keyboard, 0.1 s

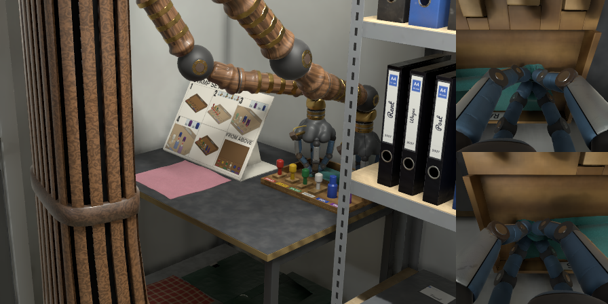R 430 809 2004, 3 100 2, 4 -2 100, 11, tips 0 -14 181, 13 0 180, 0 17 180, -13 1 181. L 298 808 2136, 3 100 3, -100 2 4, 6, tips 0 14 180, 16 0 181, 0 -11 181, -14 -1 181. Base. Camera 841, 0 33 94, 100 -1 0

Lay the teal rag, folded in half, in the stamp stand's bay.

R> r2 x11 thumb 0 -2 0 index -2 0 1 middle 0 3 1 L> r2 x6 thumb 0 1 0 index 2 0 0 middle 0 2 1 ring -2 0 0
